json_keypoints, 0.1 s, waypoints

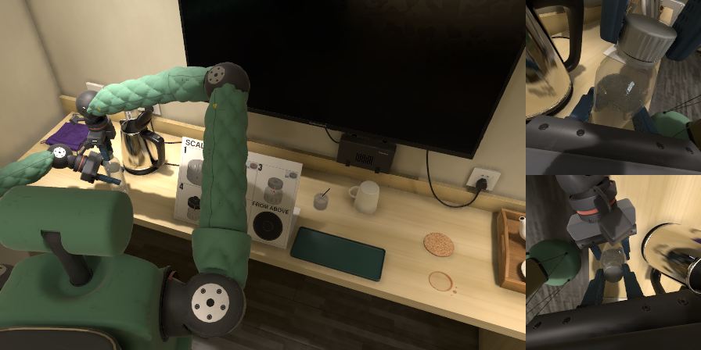R 720 205 203, 1 -1 -100, 100 0 1, 29. L 721 192 96, 3 -89 -46, -100 -3 0, 55. Base. Camera -382 -350 1205, 71 1 -70, 2 -100 0
{"right": {"points": [719.3, 206.0, 323.0, 695.4, 205.2, 202.8, 744.7, 205.3, 203.1]}, "left": {"points": [717.2, 298.1, 151.3, 683.6, 190.4, 95.9, 758.2, 193.0, 95.9]}, "base": [0.0, 0.0, 0.000]}

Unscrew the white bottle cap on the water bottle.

{"right": {"points": [718.5, 205.2, 323.4, 699.7, 201.9, 203.3, 738.9, 207.3, 203.5]}, "left": {"points": [717.5, 297.2, 151.3, 685.7, 189.8, 95.4, 756.8, 192.5, 95.2]}}
